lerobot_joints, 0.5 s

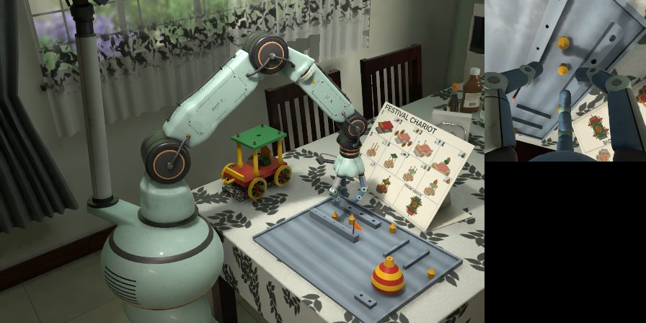R joints 38 40 94 7 41 -25, 406 -331 103, -1 1 -100, 95 -32 -1, 43, tips 0 -41 146, 20 12 147, -20 12 147. Torso joints 286. Base. Camera -853 -871 961, 71 53 -47, 57 -82 -6
{"j1.pos": 37.9, "j2.pos": 40.3, "j3.pos": 94.4, "j4.pos": 7.2, "j5.pos": 40.9, "j6.pos": -24.7, "grip.pos": 30, "thumb_x.pos": 0.0, "thumb_y.pos": -41.2, "thumb_z.pos": 146.3, "index_x.pos": 20.4, "index_y.pos": 11.8, "index_z.pos": 146.8, "middle_x.pos": -20.4, "middle_y.pos": 11.6, "middle_z.pos": 147.0, "t1.pos": 286.3, "forward.pos": 0.0, "left.pos": 0.0, "turn_left.pos": 0.0}

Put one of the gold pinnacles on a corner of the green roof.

{"j1.pos": 39.2, "j2.pos": 45.1, "j3.pos": 92.0, "j4.pos": 7.5, "j5.pos": 38.0, "j6.pos": -26.5, "grip.pos": 19, "thumb_x.pos": 0.0, "thumb_y.pos": -26.6, "thumb_z.pos": 145.2, "index_x.pos": 13.3, "index_y.pos": 7.7, "index_z.pos": 143.8, "middle_x.pos": -13.3, "middle_y.pos": 7.6, "middle_z.pos": 144.0, "t1.pos": 286.3, "forward.pos": 0.0, "left.pos": 0.0, "turn_left.pos": 0.0}
